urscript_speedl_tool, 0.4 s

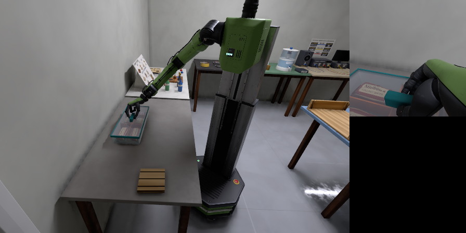R -254 604 950, -7 82 -56, -100 -6 4, 18, tips 18 28 124, 24 62 125, 7 61 123, -10 43 55. Base. Camera 1433, 2 53 85, 100 -5 0

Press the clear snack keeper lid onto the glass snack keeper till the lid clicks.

speedl(in_tool([-0.001, 0.002, -0.002, 0.01, 0.00, 0.01]), a=5)
rq_move(159)
set_thumb([-0.005, -0.018, 0.000])
set_index([0.000, 0.022, 0.000])
set_middle([-0.002, 0.030, 0.006])
set_ring([0.000, -0.004, 0.011])
set_base([0.000, 0.000, 0.000])
